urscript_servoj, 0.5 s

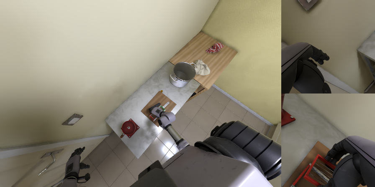R joints -30 -3 99 16 -35 -30, 257 -215 73, -1 1 -100, 95 30 -1, 52, tips 14 12 124, 23 79 125, 5 79 125, -12 43 55, -28 40 51. L joints -55 49 131 -3 -40 51, 254 371 280, 0 0 -100, -100 0 0, 96, tips 15 12 123, 26 -105 124, 5 -106 125, -16 -106 122, -40 -102 103. Torso joints 778. Base. Head -32 69. Camera 207 -30 1005, 31 -19 -93, -53 -85 0
servoj([-0.5216, -0.0591, 1.7245, 0.2877, -0.6166, -0.5273]) # right
rq_move(116) # right
set_thumb([0.014, 0.012, 0.124]) # right
set_index([0.023, 0.079, 0.125]) # right
set_middle([0.005, 0.079, 0.125]) # right
set_ring([-0.012, 0.043, 0.055]) # right
set_little([-0.028, 0.040, 0.051]) # right
servoj([-0.9654, 0.8480, 2.2866, -0.0452, -0.6895, 0.8828]) # left
rq_move(0) # left
set_thumb([0.015, 0.012, 0.123]) # left
set_index([0.026, -0.105, 0.124]) # left
set_middle([0.005, -0.106, 0.125]) # left
set_ring([-0.016, -0.106, 0.122]) # left
set_little([-0.040, -0.102, 0.103]) # left
set_torso([0.778])
set_base([0.000, 0.000, 0.0000])
set_head([-0.5567, 1.2011])

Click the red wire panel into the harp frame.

servoj([-0.5138, -0.0785, 1.5759, 0.1681, -0.4461, -0.3458]) # right
rq_move(155) # right
set_thumb([0.017, 0.037, 0.120]) # right
set_index([0.022, 0.067, 0.123]) # right
set_middle([0.005, 0.067, 0.122]) # right
set_ring([-0.012, 0.043, 0.056]) # right
set_little([-0.027, 0.039, 0.051]) # right
servoj([-0.9645, 0.8447, 2.2867, -0.0459, -0.6899, 0.8799]) # left
set_base([0.000, 0.000, 0.0003])
